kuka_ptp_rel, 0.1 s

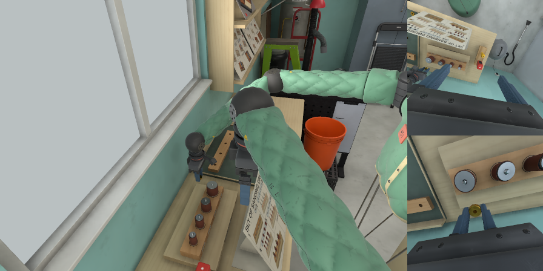R joints 82 25 -100 80 -95 76 -120, 882 -49 182, 0 -1 -100, 6 100 -1, 26. L joints 105 64 -83 121 106 -104 60, 619 318 584, 0 0 -100, 0 100 0, 110. Torso joints 863. Base. Camera 581 770 1058, 25 -77 -59, -96 -26 -6

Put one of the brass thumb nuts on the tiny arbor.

R: PTP_REL {A1 0.17, A2 -1.65, A3 -0.04, A4 -0.34, A5 0.22, A6 0.06, A7 1.25}
R: GRIP(1.3)
